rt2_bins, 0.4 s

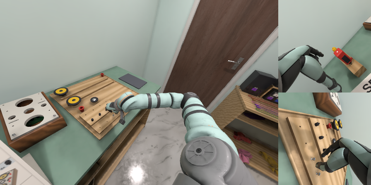R 517 -259 57, 18 -30 -94, 86 51 0, 10, tips 13 24 105, 13 55 106, 5 37 62. L 480 452 317, 13 3 -99, -97 -20 -14, 61, tips 13 11 103, 13 -89 104, 5 -37 63. Base. Head -43 29. Camera 182 -62 528, 51 -60 -62, -66 -73 16

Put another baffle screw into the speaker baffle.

0 128 128 125 128 128 128 225 128 128 128 128 128 128 128 128 128 128 128 128 128 128 128 62 128 128 128 128 128 128 128 128 128 128 128 128 128 128
